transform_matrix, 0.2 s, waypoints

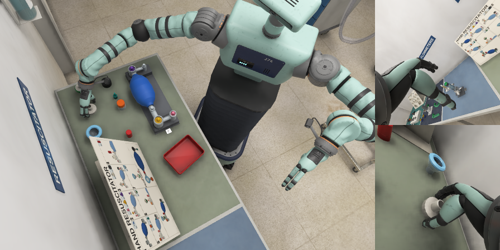R 454 -601 17, 0 0 -100, 100 9 0, 62, tips 13 2 104, 20 76 105, 5 77 105. L 519 213 365, 42 -2 -91, -83 39 -39, 81, tips 13 10 103, 20 -89 104, 6 -89 105. Base. Camera 825 -79 1156, -39 -7 -92, -38 92 8
right matrix: -0.087 0.996 0.004 0.454 0.996 0.087 0.001 -0.601 0.000 0.004 -1.000 0.017; gripper: 0.062; thumb: 0.013 0.002 0.104; index: 0.020 0.076 0.105; middle: 0.005 0.077 0.105
left matrix: -0.363 -0.833 0.418 0.519 -0.921 0.390 -0.022 0.213 -0.144 -0.393 -0.908 0.365; gripper: 0.081; thumb: 0.013 0.010 0.103; index: 0.020 -0.089 0.104; middle: 0.006 -0.089 0.105
base: 0.000 0.000 0.000

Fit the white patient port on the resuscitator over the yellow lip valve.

right matrix: -0.072 0.997 0.003 0.453 0.997 0.072 0.001 -0.600 0.001 0.003 -1.000 0.017; gripper: 0.052; thumb: 0.013 0.007 0.104; index: 0.020 0.071 0.105; middle: 0.005 0.072 0.105
left matrix: -0.363 -0.833 0.418 0.519 -0.920 0.390 -0.021 0.213 -0.145 -0.393 -0.908 0.365
